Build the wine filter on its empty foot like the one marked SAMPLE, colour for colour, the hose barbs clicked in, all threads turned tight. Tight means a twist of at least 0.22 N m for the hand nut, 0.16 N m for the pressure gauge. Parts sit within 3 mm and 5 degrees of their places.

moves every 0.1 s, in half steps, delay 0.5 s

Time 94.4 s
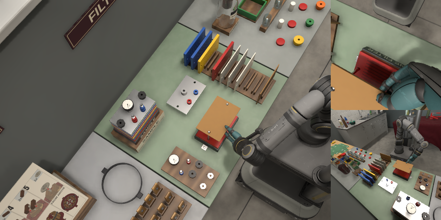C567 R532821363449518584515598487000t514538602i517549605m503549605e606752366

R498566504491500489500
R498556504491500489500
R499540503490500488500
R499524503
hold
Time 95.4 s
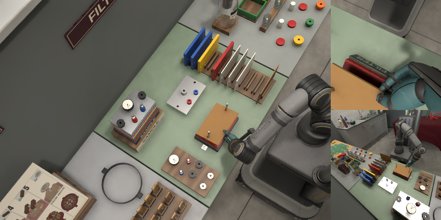C567 R531836364453534581529593478000t514538602i517549605m503549605e597755370

Rt500499500i500501500m500501500
R503502501t500499500i500502500m500502500
R506500498t500499500i500503500m500503500
R511500495t500498500i500503500m500503500
R515500490t500492501i500505500m500504500
R520500487t499491501m501503500
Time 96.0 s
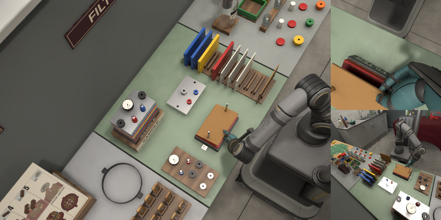C567 R531837364453535581530593477001t513536603i518550605m502550606e596756370

R524500485t499491501i500504500
R528494487498502501500i500501501
R525472503495508503500i500499500
R522446524489516509500t500498500i500498500
R516422556480532517500
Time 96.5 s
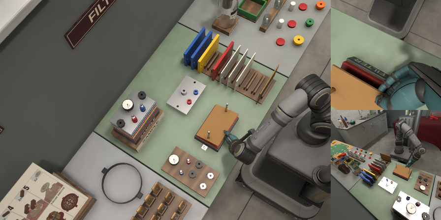C567 R533837363453535581530593478008t514533603i518554605m502553606e597755370

R511408581472546527500
R502408596463560535500
R496416599459570540500
R489426599456576542500
R484434598455578545500
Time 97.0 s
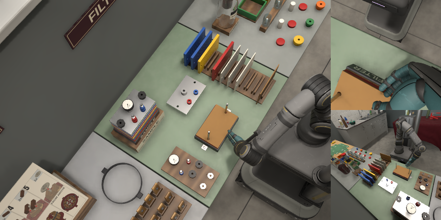C567 R538834362455536582527593475018t513524604i518556605m503555606e603753369

R475440599453578546500
R470448599453576546500
R464454601453576546500
R459460604455578545500
R454466607455578545500
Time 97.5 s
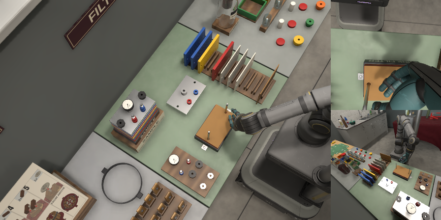C567 R539818379479549585491585449019t513524604i518555605m503555606e622749365

R452472611455578545500
R448478616455576545500
R446484621453576546500
R444492628453576546500
R443498635453578546500
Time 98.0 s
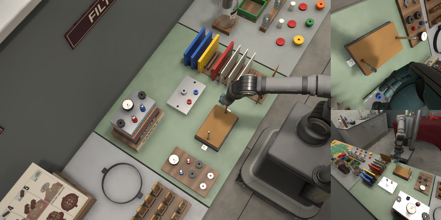C567 R533808398503572569438555444019t513524604i518555605m503555606e622749367

R445506641455578545500
R445512646455576545500
R449520651457574544500
R453528650458572543500
R460536643462564538500
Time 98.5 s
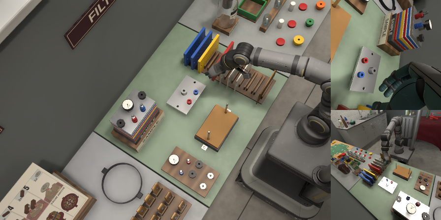C567 R523804419507592538404517477019t513524604i518555605m503555606e614750377

R467542632468554532500
R476548612479538523500
R485552592488524515500
R491552572
R495548555
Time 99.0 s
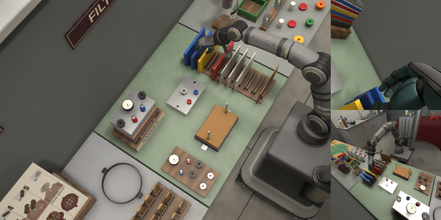C567 R511807447490599507405488528019t513524604i518555605m503555606e604757392

R498540539
R498530523
R499518510
hold
hold
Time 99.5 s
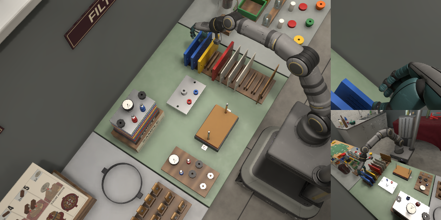C567 R506816469475597496419481555019t513524604i518555605m503555606e597768405

hold
hold
hold
hold
hold
